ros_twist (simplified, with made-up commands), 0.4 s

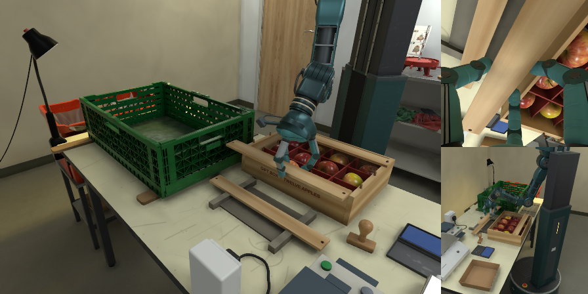R 274 373 135, 0 0 -100, -78 -63 0, 53, tips 0 -42 153, 28 16 151, -26 15 152. Base. Camera 502 1022 532, -5 -89 -45, -100 5 0

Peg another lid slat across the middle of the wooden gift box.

twist: {linear: {x: -0.077, y: -0.030, z: 0.018}, angular: {x: -0.01, y: 0.02, z: -0.02}}
gripper: {position: 0.038}
thumb: {thumb_x: 0.000, thumb_y: 0.000, thumb_z: 0.000}
index: {index_x: 0.003, index_y: -0.002, index_z: 0.000}
middle: {middle_x: -0.003, middle_y: -0.002, middle_z: 0.001}
cmd_vel: {linear: {x: 0.000, y: 0.000}, angular: {z: 0.000}}
